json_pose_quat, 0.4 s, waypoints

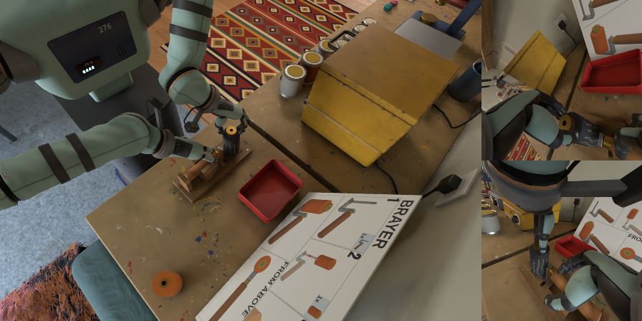R 437 40 98, -27 46 -84, 92 38 -9, 48, tips 13 13 104, 18 65 105, 0 81 107. L 461 128 118, 0 1 -100, -53 -85 0, 31, tips 17 -18 104, 18 -63 106, 3 -62 105. Base. Camera 735 -135 644, -32 36 -88, 70 71 4
{"right": {"position": [0.437, 0.040, 0.098], "rotation": [0.253, -0.544, -0.791, -0.118], "gripper": 0.048, "thumb": [0.013, 0.013, 0.104], "index": [0.018, 0.065, 0.105], "middle": [0.000, 0.081, 0.107]}, "left": {"position": [0.461, 0.128, 0.118], "rotation": [0.002, -0.961, 0.276, 0.002], "gripper": 0.031, "thumb": [0.017, -0.018, 0.104], "index": [0.018, -0.063, 0.106], "middle": [0.003, -0.062, 0.105]}, "base": [0.000, 0.000, 0.000]}

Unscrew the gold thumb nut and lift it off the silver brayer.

{"right": {"position": [0.434, 0.041, 0.099], "rotation": [0.253, -0.544, -0.791, -0.117], "gripper": 0.041, "middle": [0.003, 0.066, 0.105]}, "left": {"position": [0.458, 0.128, 0.118], "rotation": [-0.004, -0.751, 0.660, 0.003], "gripper": 0.034, "thumb": [0.012, -0.016, 0.104], "index": [0.018, -0.063, 0.105]}}
